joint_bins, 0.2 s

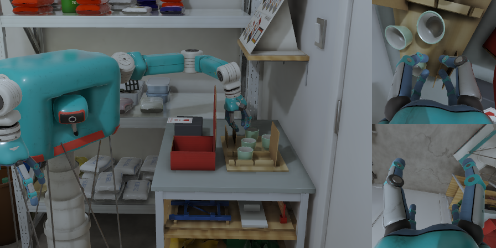R joints 50 87 -29 108 -83 103 125, 407 -437 173, 0 0 -100, 0 100 0, 126, tips 0 -73 123, 72 0 123, 0 72 123, -72 0 123. L joints 54 81 -47 103 -104 89 -55, 478 467 93, 15 19 -97, 5 -98 -19, 32, tips 0 22 123, 24 0 123, 0 -23 123, -23 0 123. Torso joints 353. Base. Camera 1211 -906 608, -55 77 -31, 81 58 0

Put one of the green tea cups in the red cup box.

128 128 128 129 128 128 128 255 128 128 128 128 128 128 128 128 128 128 128 128 141 102 125 100 135 137 126 39 128 128 129 127 128 129 128 128 129 128 128 129 128 128 128 128
